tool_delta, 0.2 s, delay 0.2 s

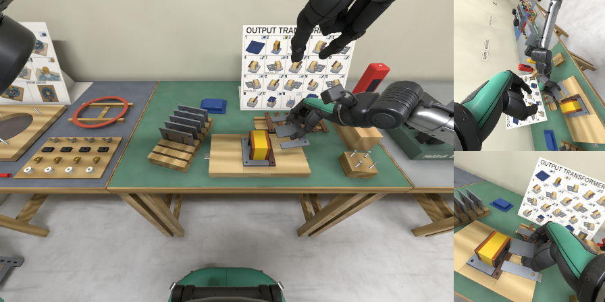R 184 332 353, -37 93 8, -6 -11 99, 19, tips 13 23 124, 16 70 125, 6 45 63, -10 43 56, -22 42 51. L 121 93 256, -8 90 42, -98 1 -21, 15, tips 15 -26 124, 15 -68 126, 6 -44 74, -10 -40 66, -22 -39 59. Base. Head 0 42. Camera 447, 0 77 63, 100 0 0

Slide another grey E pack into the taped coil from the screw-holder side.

R485486553508506511485t503517496i501484496m500500500r500500500l501500501 L500500500500500500499t500500500i500500500m500500500r500500500l500500500 B500500500
